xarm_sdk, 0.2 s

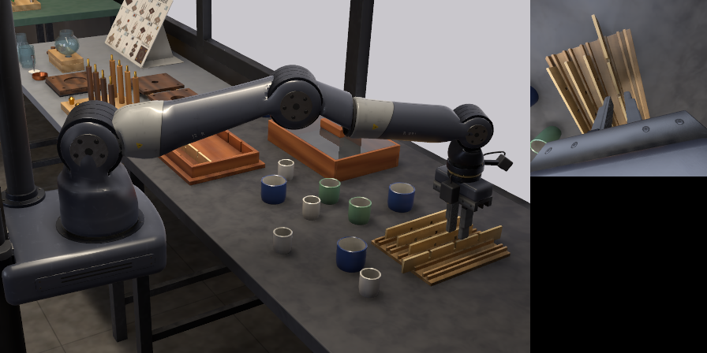R 715 -249 68, 5 1 -100, 11 -99 0, 22. Base. Camera -187 -1210 790, 40 81 -44, 90 -43 3
arm.set_servo_cartesian([714.7, -249.2, 68.2, -180.0, -2.9, 6.5])
arm.set_gripper_position(174)
base.move(0.0, 0.0, 0.0)

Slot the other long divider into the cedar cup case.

arm.set_servo_cartesian([714.7, -248.8, 62.8, -180.0, -2.9, 6.5])
